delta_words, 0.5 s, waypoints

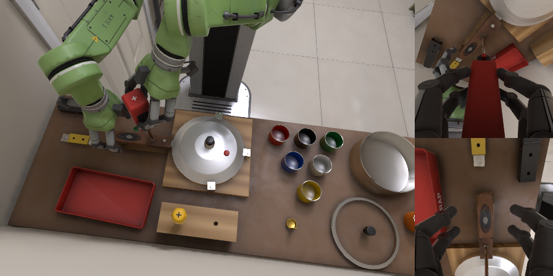R -213 600 262, 0 100 0, 12 0 99, 80, tips 18 -48 147, 18 48 147, -18 47 147, -18 -48 147. L -120 490 255, -42 87 -27, 54 0 -84, 35, tips 18 25 146, 18 -26 146, -18 -26 146, -18 25 146. Base. Camera 695, 4 93 38, 100 -4 0

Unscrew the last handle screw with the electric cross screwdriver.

R down 1 near 1 tipnear 1 open 1t500500500i500500500m500500500r500500500 L right 2 up 17 near 2 tipright 1 close 15t500474490i500537484m500537484r500464484 B500500500
